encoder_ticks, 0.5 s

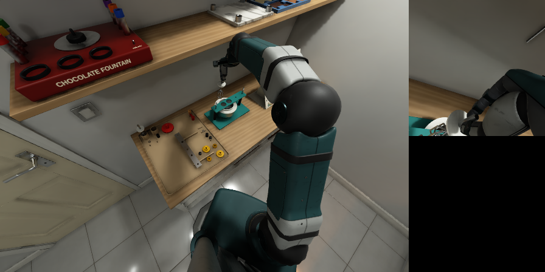R joints -34 31 73 39 0, 610 387 339, -1 0 -100, 83 56 -1, 0, tips 17 36 124, 18 55 125, 6 45 63. Torso joints 704. Base. Head 26 58. Camera 2 203 782, 48 23 -85, 43 -90 0
1663,2402,2881,2493,2048,0,17,36,124,18,55,125,6,45,63,704,0,0,2048,2339,2707

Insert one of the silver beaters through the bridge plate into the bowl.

1699,2498,2843,2430,2045,1,20,50,120,19,41,119,6,45,62,704,0,0,2048,2337,2707
